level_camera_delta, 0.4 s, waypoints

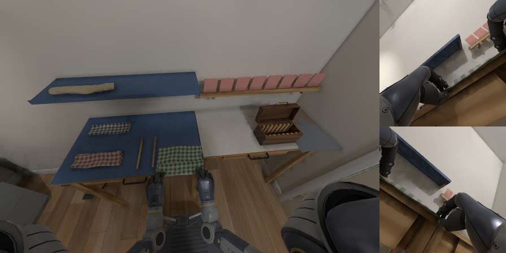R 47 637 253, -9 41 91, -7 -91 40, 1, tips 15 38 125, 25 53 126, 7 54 127, -10 40 66, -21 39 59. L -143 637 234, -8 41 91, 1 91 -41, 1, tips 15 -38 125, 25 -53 126, 7 -53 126, -10 -40 66, -22 -39 60. Base. Head -6 49. Camera 1443, 0 75 66, 100 0 0

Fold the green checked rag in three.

R500501500500500500499t501519494i497490497m499488495r500500498l501501497 L500501500500500500499t501485495i497510496m499510496r500500498l501500498 B500500500 E500500
